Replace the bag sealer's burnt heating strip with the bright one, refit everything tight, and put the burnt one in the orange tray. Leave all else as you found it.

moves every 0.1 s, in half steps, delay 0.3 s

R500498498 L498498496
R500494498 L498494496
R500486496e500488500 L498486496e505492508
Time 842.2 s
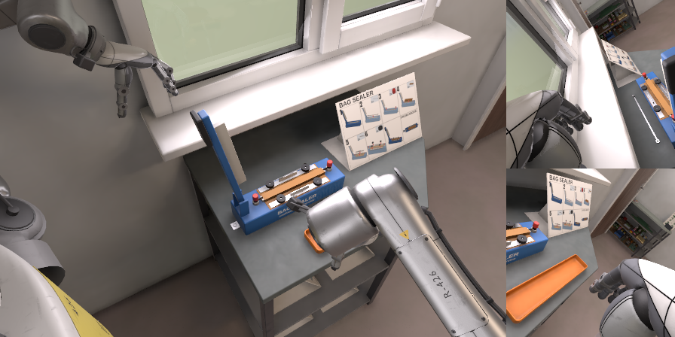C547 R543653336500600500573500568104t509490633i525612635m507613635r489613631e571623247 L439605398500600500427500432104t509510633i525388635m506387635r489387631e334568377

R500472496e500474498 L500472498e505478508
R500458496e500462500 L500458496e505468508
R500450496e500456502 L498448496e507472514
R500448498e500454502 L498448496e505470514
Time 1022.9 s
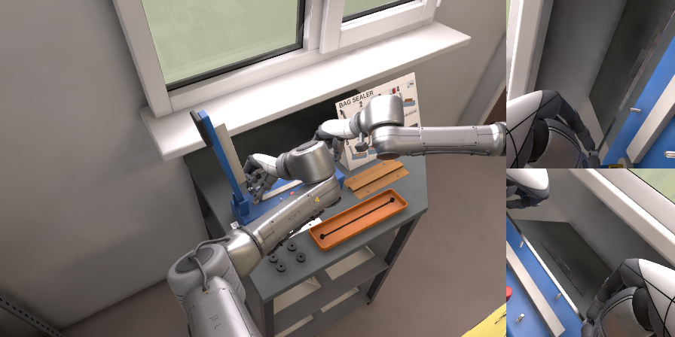C547 R545674417494600504422493562000t518538622i519562624m507547572r489544565e653621370 L491673388446582479545508411001t518462622i519438624m507452572r489455564e476631304

R506506494t499503499e502496502 L504506494
Rt499503499
Rt499503499 L500500496
Rt499503499
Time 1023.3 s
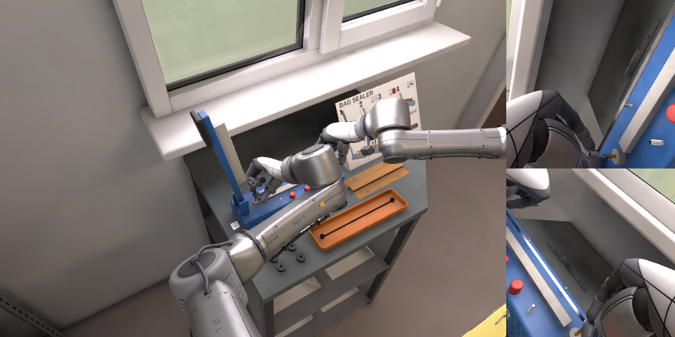C547 R548674414494600504422493562000t518538622i519562624m507547572r489544565e655621369 L493674385446581479546507411000t518462622i519438624m507453573r489455565e477632303

Rt499503499
R500498496t499503499
R500500496t499503499 L500500498
R500502496t499503499 L500502498
R500504498t499503499 L498504498
R500504498t499503499 L498504498
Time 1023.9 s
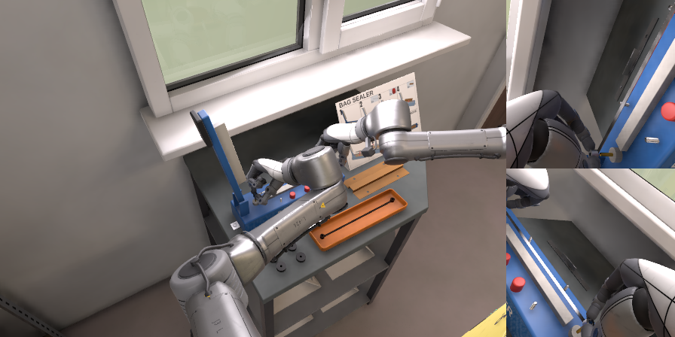C547 R548675414494600504422493562000t518538622i519562624m507547572r489544565e655620369 L493674385446581479546507411000t518462622i519438624m507453573r489455565e477632303

R498502500t499503499 L498502498
R498502500t499503499 L498502498
R498504498t499503499 L498504498
R500506498t499503499 L500506498
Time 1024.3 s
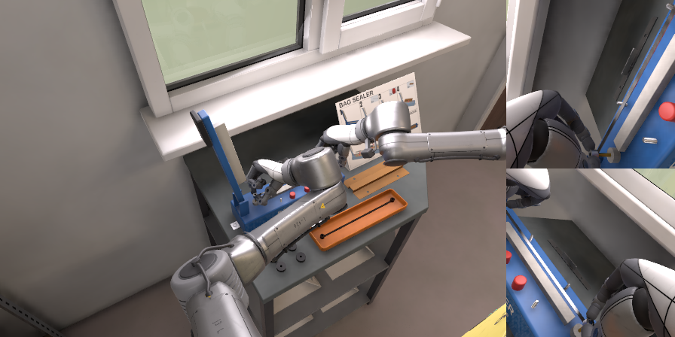C547 R548676414494600504422493562000t518538622i519562624m507547572r489544565e654621369 L493675385446581479546507411000t518462622i519438624m507453573r489455565e477633303

R500506496t499503499 L500508498
R500508496t499503499 L500510496
R500512496t499503499 L500512496
R500512498t499503499 L500512496
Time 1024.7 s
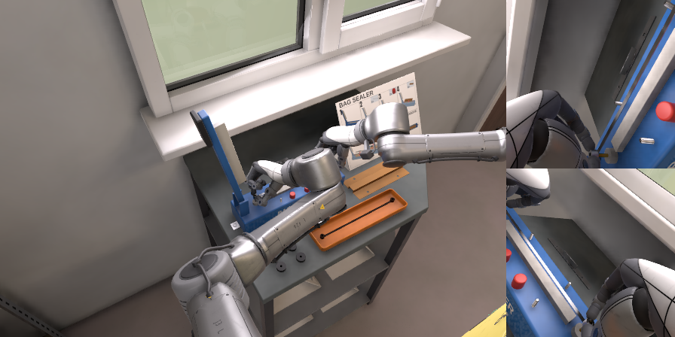C547 R548677415494600504422493562000t518538622i519562624m507547572r489544565e654622368 L493677385446581479546507411000t518462622i519438624m507453573r489455565e478633303

R500508498t499503499 L498510498
R500504498t499503499 L498506498
R500502498t499503499
Rt499503499 L500500496
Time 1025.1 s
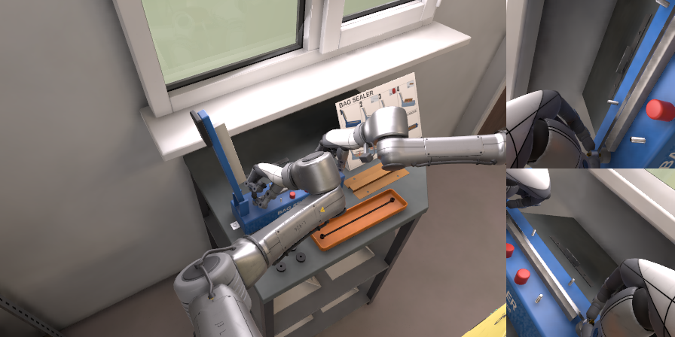C547 R548680414494600504422493562000t518538622i519562624m507547572r489544565e654623368 L493679385446581479546507411000t518462622i519438624m507453573r489455565e479634302

Rt499503499
Rt499503499
Rt499502499i501497499
Rt499501500i500499500 Lt500499500i500501500
Rt500499500i500501500 Lt500501500i500499500
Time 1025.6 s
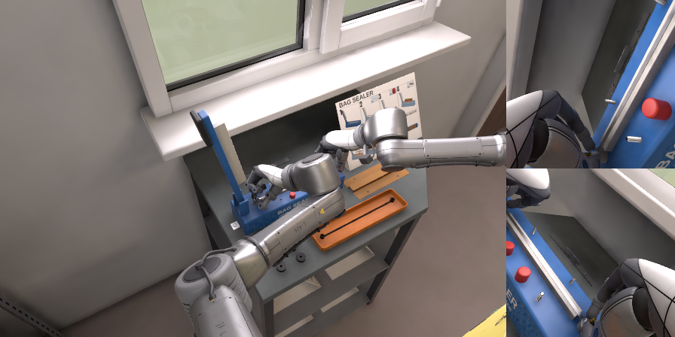C547 R548681414494600504422493562000t518538621i519562623m507547572r489544565e654624367 L493680385446581479546507411000t518462621i519438624m507453573r489455565e479634302

hold
Rt500499500i500501500 Lt500502500i500499500
Rt500498500i500501500 Li500499500
Rt499496501i499503500 Lt499504501i499497500
Rt499495501i499504500 Lt499505501i499496500
Rt499495501 Lt499506501i500497500
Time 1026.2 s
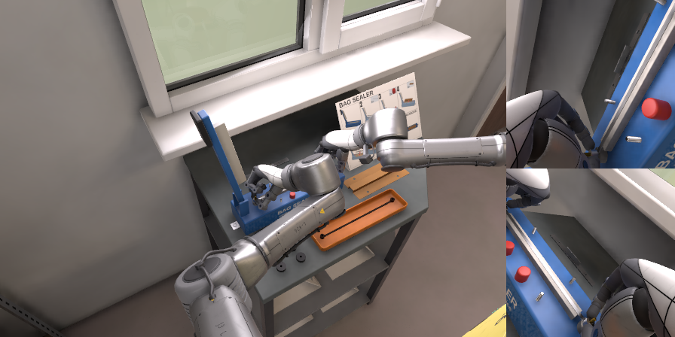C547 R548681414494600504422493562002t518537621i519564624m507547572r489544565e654624367 L493680385446581479546507411002t518463621i519436624m507453573r489455565e479634302

Rt500498500m500500502r500500502 Lt500503500i500498499m500500502r500501502
Ri500501500m500500505r500499504 Lt500500501m500500505r500501504
R500490496m500500506r500499505 L500492498t500499500m500500505r500501504
R500484496m500500505 L500484498i500499500m499500504r500500504
